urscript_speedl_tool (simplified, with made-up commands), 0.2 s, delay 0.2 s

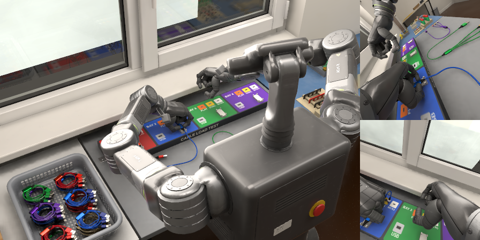R 86 1052 1330, -41 91 -9, -50 -15 85, 13, tips 17 27 106, 17 67 107, 7 43 74, -10 41 66, -22 39 60. L 8 1131 1217, 12 99 3, -84 12 -53, 0, tips 17 -39 102, 19 -61 106, 6 -45 63, -10 -43 56, -22 -42 51. Base. Camera 1160, 0 67 75, 100 0 0

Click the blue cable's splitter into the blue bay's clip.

right: speedl(in_tool([-0.002, 0.002, 0.002, 0.00, 0.00, 0.00]), a=5)
right: rq_move(221)
right: set_thumb([0.000, 0.000, 0.000])
right: set_index([0.000, 0.000, 0.000])
right: set_middle([0.000, 0.000, 0.000])
right: set_ring([0.000, 0.000, 0.000])
right: set_little([0.000, 0.000, 0.000])
left: speedl(in_tool([-0.001, -0.013, -0.049, 0.00, 0.00, 0.00]), a=5)
left: rq_move(254)
left: set_thumb([-0.016, 0.057, 0.040])
left: set_index([-0.019, -0.066, 0.058])
left: set_middle([0.000, 0.000, 0.000])
left: set_ring([0.000, 0.000, 0.000])
left: set_little([0.000, 0.000, 0.000])
set_base([0.000, 0.000, 0.00])
